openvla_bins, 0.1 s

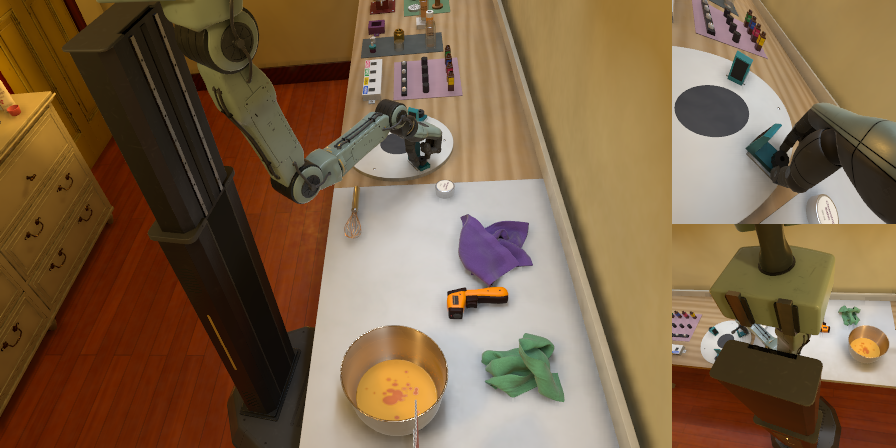R 263 -202 1646, 14 70 70, 79 -50 35, 15, tips 19 33 149, 21 80 151, 9 53 84, -14 50 75. Base. Camera 1074, -14 -70 -70

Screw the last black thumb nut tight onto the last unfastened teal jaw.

128 128 128 128 128 128 40 124 129 128 132 127 128 128 128 128 128 128 128 128 128 128
